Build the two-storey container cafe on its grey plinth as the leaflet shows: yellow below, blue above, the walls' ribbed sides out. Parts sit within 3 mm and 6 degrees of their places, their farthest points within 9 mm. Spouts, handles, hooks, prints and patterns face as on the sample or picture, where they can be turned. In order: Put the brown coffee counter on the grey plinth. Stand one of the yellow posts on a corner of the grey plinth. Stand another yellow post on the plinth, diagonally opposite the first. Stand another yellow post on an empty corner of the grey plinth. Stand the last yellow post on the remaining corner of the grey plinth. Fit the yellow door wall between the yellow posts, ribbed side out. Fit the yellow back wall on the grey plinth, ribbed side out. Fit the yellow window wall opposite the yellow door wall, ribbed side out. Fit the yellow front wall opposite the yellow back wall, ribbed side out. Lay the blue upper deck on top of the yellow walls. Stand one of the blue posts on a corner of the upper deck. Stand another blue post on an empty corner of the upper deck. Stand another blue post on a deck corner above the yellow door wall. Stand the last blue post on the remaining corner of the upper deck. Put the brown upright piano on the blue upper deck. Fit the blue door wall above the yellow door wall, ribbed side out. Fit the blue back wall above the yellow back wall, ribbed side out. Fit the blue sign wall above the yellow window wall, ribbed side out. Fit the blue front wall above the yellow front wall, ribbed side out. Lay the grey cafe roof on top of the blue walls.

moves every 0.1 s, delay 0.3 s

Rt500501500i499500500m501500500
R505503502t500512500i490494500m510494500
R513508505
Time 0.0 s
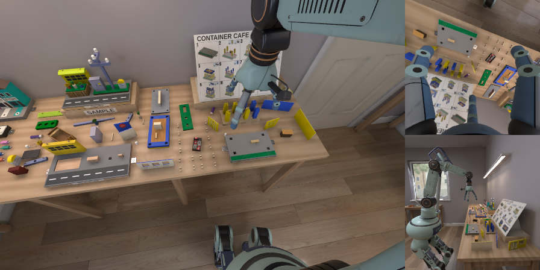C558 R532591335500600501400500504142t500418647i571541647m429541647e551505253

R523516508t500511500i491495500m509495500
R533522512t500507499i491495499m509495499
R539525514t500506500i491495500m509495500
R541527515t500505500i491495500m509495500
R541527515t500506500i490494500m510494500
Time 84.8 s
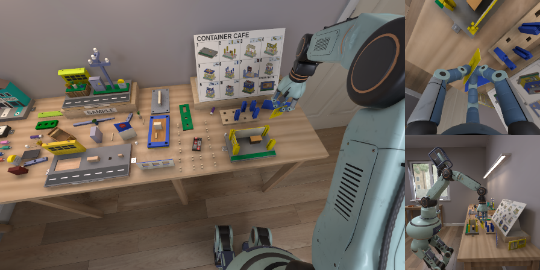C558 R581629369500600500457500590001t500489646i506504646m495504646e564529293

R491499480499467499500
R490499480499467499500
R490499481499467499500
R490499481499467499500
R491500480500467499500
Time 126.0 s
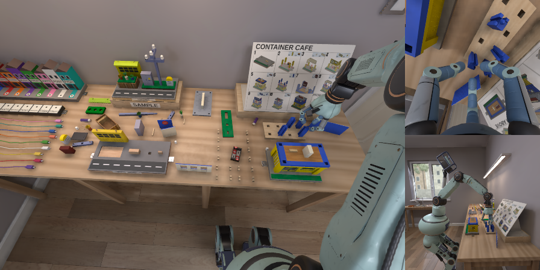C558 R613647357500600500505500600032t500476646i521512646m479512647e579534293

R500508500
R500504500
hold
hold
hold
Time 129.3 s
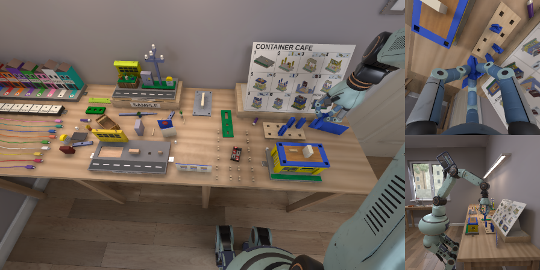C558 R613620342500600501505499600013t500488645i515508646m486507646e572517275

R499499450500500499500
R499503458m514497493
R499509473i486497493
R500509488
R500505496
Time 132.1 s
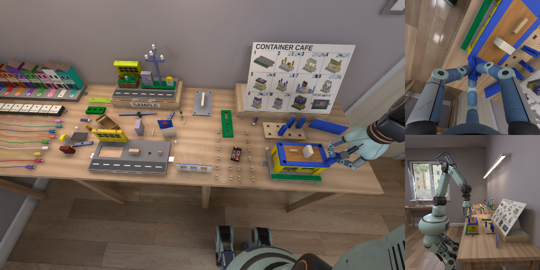C558 R613628311503600506503494600012t500490644i514508645m487508646e566508259

R500507500t500506497
R500506500
R500504500i476495487
R500504500500500500500t500504499
Ri475496487
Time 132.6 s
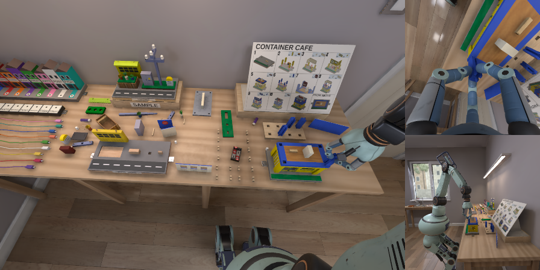C558 R613630311503600506503494600010t500491643i514506645m487507645e567509260

hold
R500503498t500504498
R500502497
Rt500503498
hold
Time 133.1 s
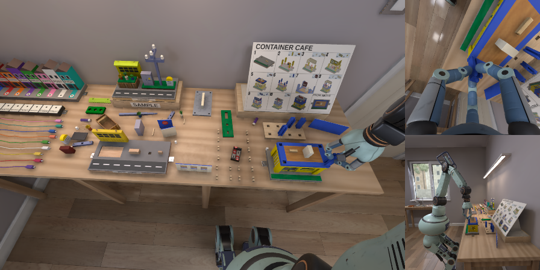C558 R613630311503600507503493600010t500491644i514507645m487507645e567509260

Ri475497486m524494486
hold
Rt500502499i482494491m518493491
Rt500501500i493499498m507498498
Rt500499500i501501500m499501500
Rt500497500i503502500m498502500
Rt500495500i504503500m496503500
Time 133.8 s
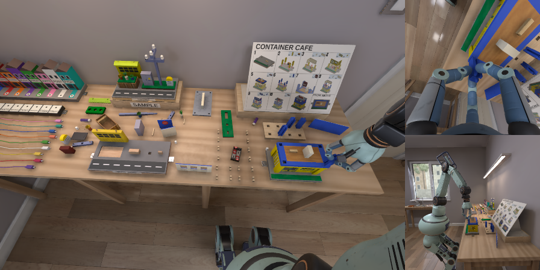C558 R613630310503600507503493600011t500490644i514506645m486507646e567509260

R500501500t500489501i506505500m494505500
Rt500490502i506506501
Ri502503501m497502501
Rt500496501
Rt500498501
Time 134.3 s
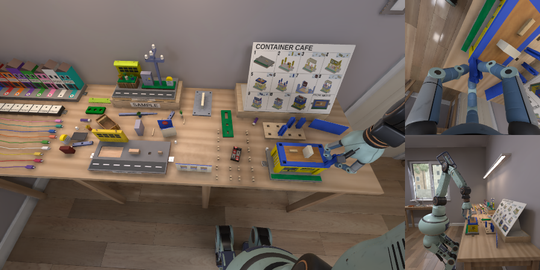C558 R613630310503600506503494600027t500481645i521511645m481511646e567509260

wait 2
R500489500
R499476501500499500500
R496467507500493500500
R493466516499486500500
R489484527499476500500
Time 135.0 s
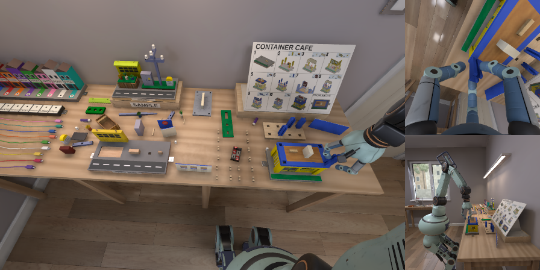C558 R613625310503600506502494600031t500477647i521512646m479511647e565508257

R485505535499468500500
R482518539498465500500
R481521539498464500500
R482521538499464500500
R482521538500464500500
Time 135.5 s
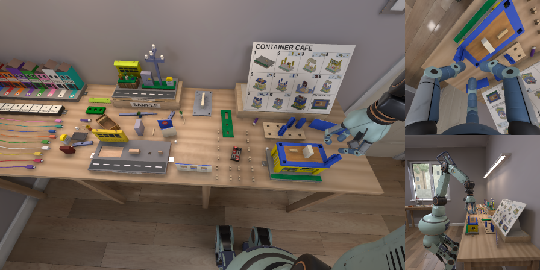C558 R606620325501600504456497590031t500477647i521512646m479511647e565510263

R482521539499464500500
R482521540499464500500
R482521539500465500500
R483521536500467499500
R488520525500476499500
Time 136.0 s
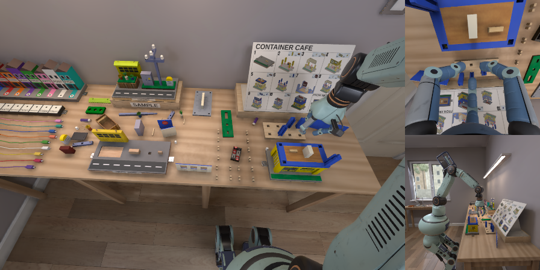C558 R597631344499600501412499548031t500477647i521512646m479511647e568520280

R493518514500487500500
R497511506501494500500
hold
hold
hold
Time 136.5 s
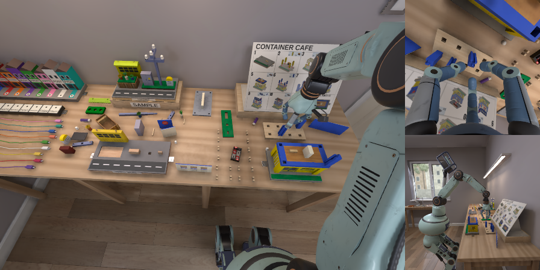C558 R590641358500600499400500505031t500477647i521512646m479511647e568529291

hold
R501505500
R502510500
R501515500
R500517500
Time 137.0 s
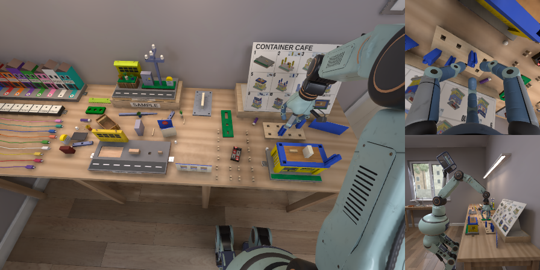C558 R590642359500600500400500505031t500477647i521512646m479511647e568529291

R500515500
R500512500
R500509500
R500505500
hold
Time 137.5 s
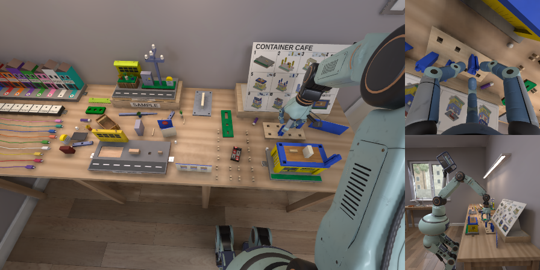C558 R590650359500600500400500505031t500477647i521512646m479511647e569532294

hold
hold
Rt500505500i497498501m505498500
hold
Rt500505500i496498500m505497500
Rt500505500i495497500m505497500
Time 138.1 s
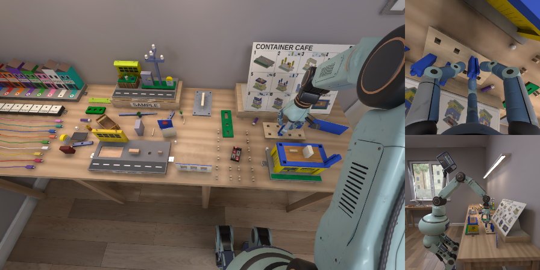C558 R590651359500600500400500505030t500477647i520512646m480511647e569533295

Rt500505500i495497500m505497500
Rt500505500i498499500m503499500
Rt500505500i500500499m500500499
Rt500503498i493497497m506497497
Rt500505497i488494494m512494494
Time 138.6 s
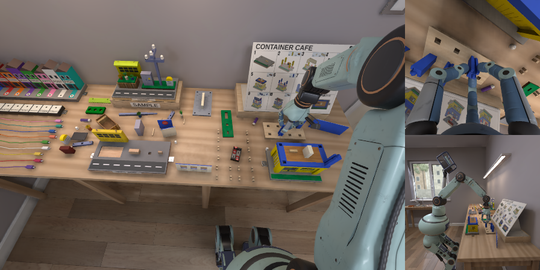C558 R590651359500600500400500505018t500485647i517509648m485508648e569533295

Rt500507495i484492492m516492492
hold
Ri485494493m514494493
Rm514495493
hold
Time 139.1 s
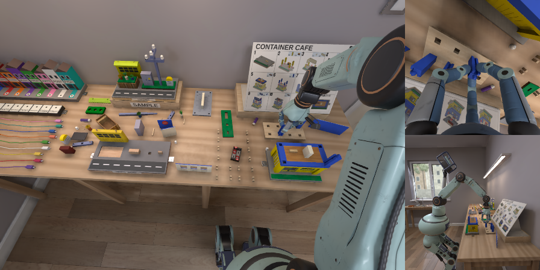C558 R590651359500600500400500505013t500488646i515507646m487506646e569533295

Rt500506497i485495493
R500496500
R500489500
R500479500m515496493
R500470500
R502461498
R506457493
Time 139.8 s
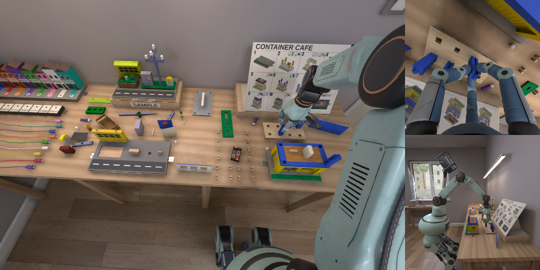C558 R590646359500600500400500505013t500488645i515507646m486506646e569531293

R513460484500500501500
R522471474
R529482466499500501500
R531487463499499501500t500505498i485496493m515497493
R531489463
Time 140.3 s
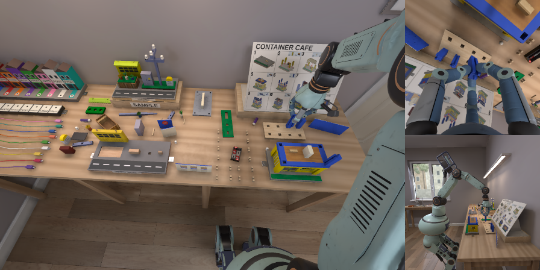C558 R596626352499600501400499505013t500488645i515507646m487506646e568521281

R531490464499500501500
R526494470
R516503481
R507507491
hold
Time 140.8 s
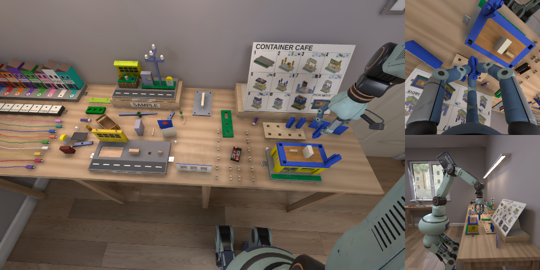C558 R611621334497600500400497504013t500488645i515508646m487506646e571515271

R501501500
hold
Rt500504498i484496493m516497493
R500502500501499501500
R500505500501500502500
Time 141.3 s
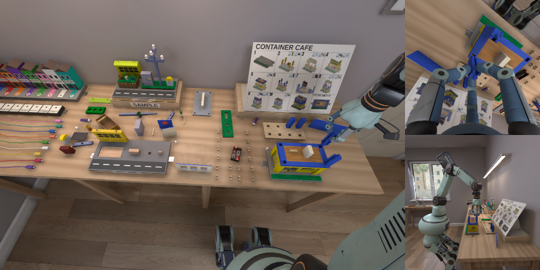C558 R614623330498600500400498504013t500488645i515508646m487506646e572515271

R501506499501500502500i484496493m516497492
R501504500
R500503500500500501500
R500503500
R500504500
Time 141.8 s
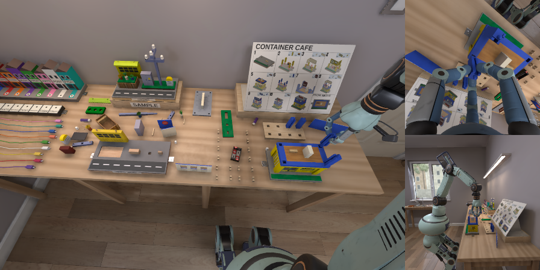C558 R614625330495600501400495504013t500488645i515508647m487507647e573515271

R500505500m516498492
R500504500t500503498
hold
Rt500503499
Ri483497492
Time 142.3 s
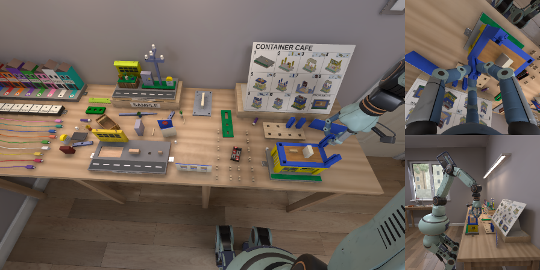C558 R614626330494600501400494504013t500488645i515508647m487507646e574516272

hold
Rt500508496i476493486m523493487
R500502500t500510495i474491485m526492485
R501504500i473491484m526492484
R501506500500501500500t500509495i475492486m526492485
R501507500m525493486
R500508500
R500508500t500506497i474494486
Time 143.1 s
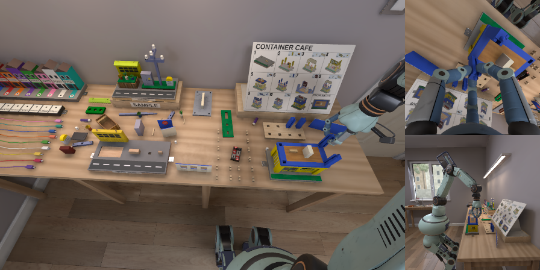C558 R615627330494600501400494504011t500490645i515508646m487507646e574516273

R500508499
R500507499t500505498i474495486m525492485
hold
Rt500504498
hold
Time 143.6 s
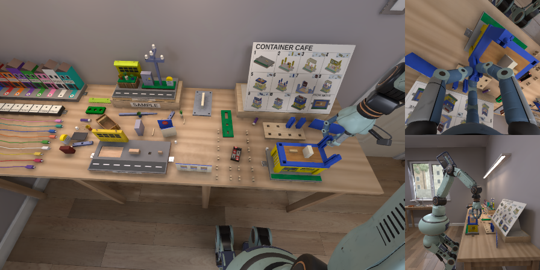C558 R615629330494600501400494505010t500492643i514507646m487508646e575517274

hold
Rt500502499i487496494m513496494
Rt500501500i499500500m501500500
Rt500498500i502501500m498501500
Rt500496500i503503500m497503500
Rt500489501i506505500m494505500
Rt500488502i506506500m493505500
Rm496503500
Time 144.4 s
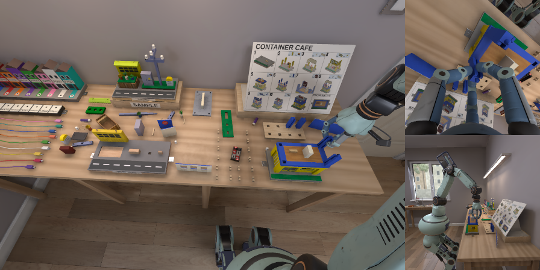C558 R615630330494600501400494505013t500491644i517507646m485507646e575517274

Rt500495501i500501500
hold
Rt500498501
hold
hold
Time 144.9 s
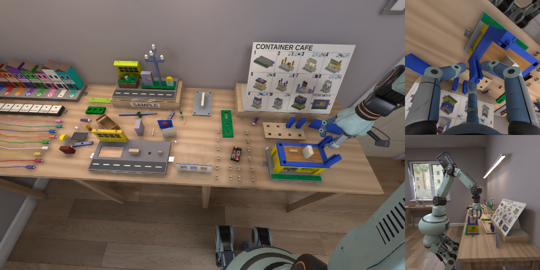C558 R615631330494600501400494505031t500477646i521512646m480512646e575517274

R500489500
R500477501
R500464501
R500458505
R499473520500500499500
R499496536
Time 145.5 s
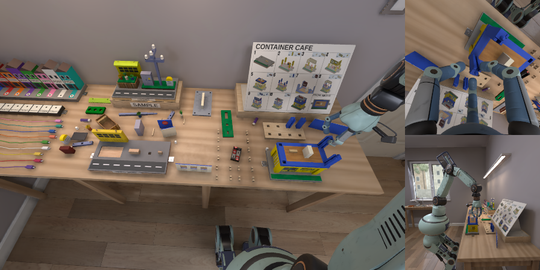C558 R615621330495600501400495505031t500476647i520512646m480512646e573515270

R499517542499500499500
R499530542500500498500
R498534541500500498500
R498534541500500498500
R499534541
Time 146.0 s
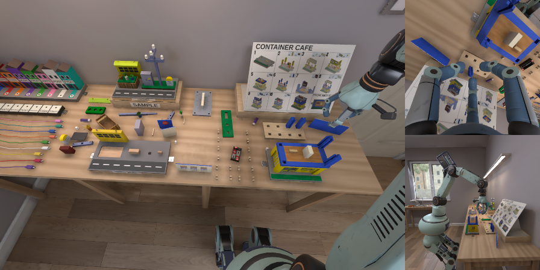C558 R614623350497600500400497505031t500476647i520512646m480512646e575522280

R499534539501500498500
R499529527
R499522513
R500512505
R500504501
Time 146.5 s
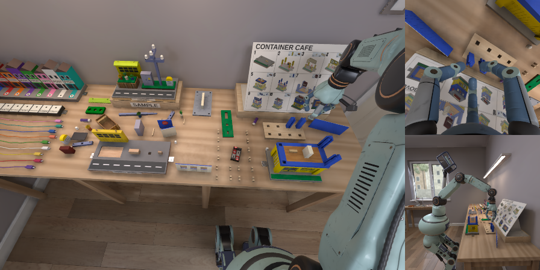C558 R614639368500600499400500505031t500476647i520512646m480512646e580539297

hold
hold
R501506500
R501511500
R500515500
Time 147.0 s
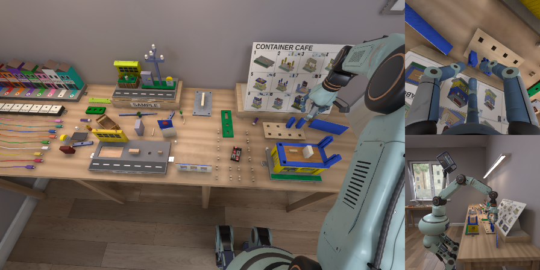C558 R614641369500600500400500505031t500476647i520512646m480512646e580541298

R500516500
R500516500
R500513499
R500508500
R500504500
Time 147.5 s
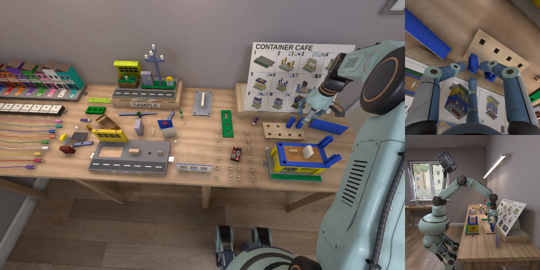C558 R614650369500600500400500505031t500476647i520512646m480512646e581544300

hold
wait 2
Rt500505500i497498501m503498501
hold
Rt500505499i496498500m503498500
Rt500506500i495497500m505497500
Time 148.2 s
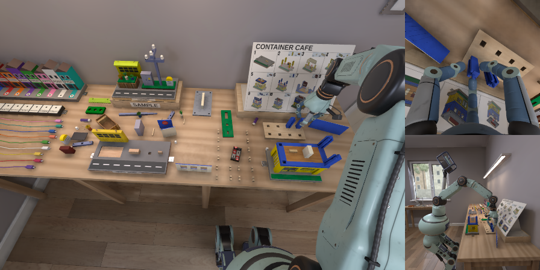C558 R614651369500600500400500505030t500477647i520511646m480512646e581545301

Ri495497500m505497500
Rt500504500i495498500
Rt500505500i499500500m500500499
Rt500503498i494497497m506497497
R500501500t500506496i490494494m511494494
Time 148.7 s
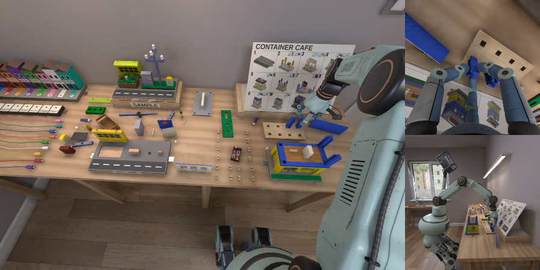C558 R614651369500600500400500505018t500485647i515508648m484509648e581545301

Rt500508495i485492491m515492492
Ri486493492m514493493
Rt500507497i486495493
Rm513495494
Rm514495494
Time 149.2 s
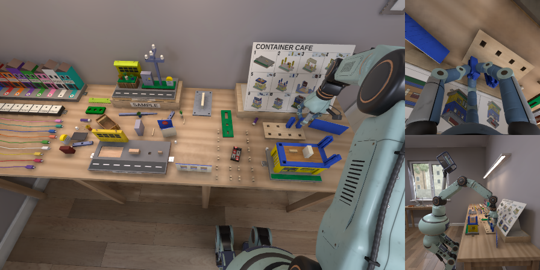C558 R614651369500600500400500505013t500488645i514506646m486507646e581545301

Rm514496494
R500496500
R500489500
R500478500
R500466500i486496493m514496493
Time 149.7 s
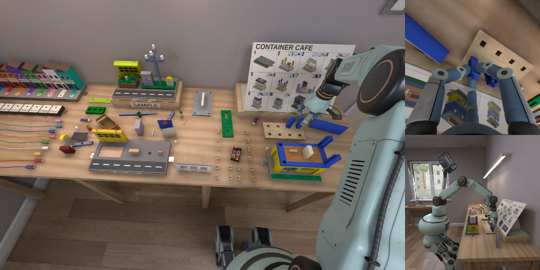C558 R614651369500600500400500505013t500488645i514506646m486507646e581545301

R499458499
R497452496
R491456487
R483465475t500505498i485497494
R476476465500500501500
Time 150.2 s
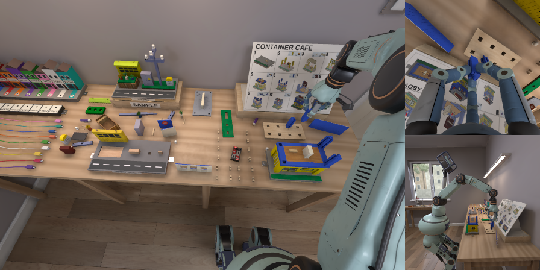C558 R613629367500600501400500505013t500489645i515507646m486507646e578536295

R472486459
R471492458499500501500
R470493458499500502500
R470493457
R471493458t500504498i485496493m515497493
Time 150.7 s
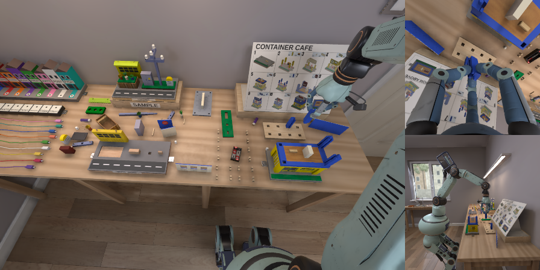C558 R599619347499600501400499505013t500489645i514507647m486507646e569518278

R471493457500500501500
R471494457
R472498459499500501500
R474506463
R481514473499500501500
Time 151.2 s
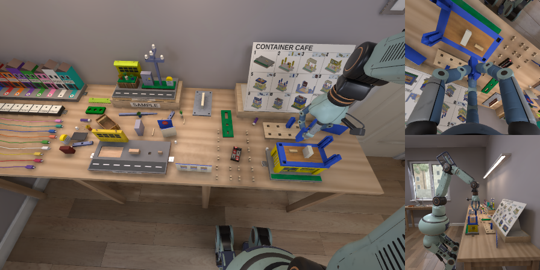C558 R584616326498600502400498505013t500489645i514507647m486508646e558507257

R490519486t500503498
R497517496i484497493
R500509500500500501500
Rt500503499m515497493
hold
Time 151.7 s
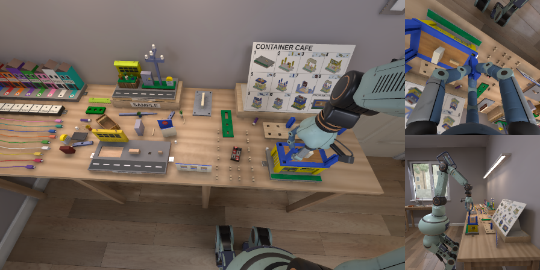C558 R576623314497600501400497505013t500489645i514507647m486508646e555505250

hold
R500502500499500502500
R500504500499501503500
R501504500500501502500
R500503500500500501500i484497492
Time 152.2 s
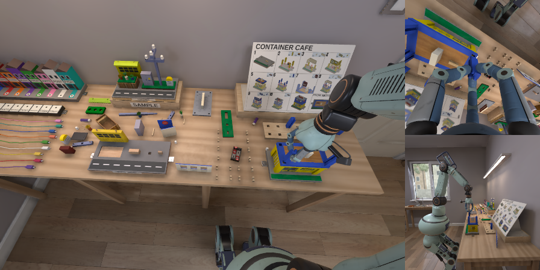C558 R576624314495600501400495505013t500488645i514507647m486508646e556505251

R500503500t500502499
R500503500
R500504500
R500504500
R500503500
